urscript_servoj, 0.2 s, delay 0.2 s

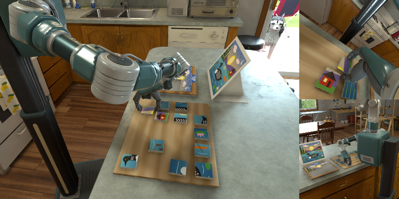R joints 72 50 -93 95 111 -90 -115, 400 -180 953, -2 -1 -100, -92 38 1, 58, tips 15 10 124, 24 83 126, 6 83 125, -10 40 66, -21 39 60. Torso joints 818. Base. Camera 286 -835 1472, 15 80 -58, 98 -20 -2
servoj([1.2491, 0.8726, -1.6312, 1.6561, 1.9334, -1.5634, -2.0110])
rq_move(101)
set_thumb([0.015, 0.010, 0.124])
set_index([0.024, 0.083, 0.126])
set_middle([0.006, 0.083, 0.125])
set_ring([-0.010, 0.040, 0.066])
set_little([-0.021, 0.039, 0.060])
set_torso([0.818])
set_base([0.000, 0.000, 0.0000])

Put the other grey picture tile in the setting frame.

servoj([1.2453, 0.8693, -1.6323, 1.6492, 1.9310, -1.5613, -2.0152])
rq_move(152)
set_thumb([0.014, 0.022, 0.124])
set_index([0.024, 0.072, 0.126])
set_middle([0.006, 0.072, 0.125])
set_ring([-0.010, 0.040, 0.065])
set_base([0.000, 0.000, 0.0003])
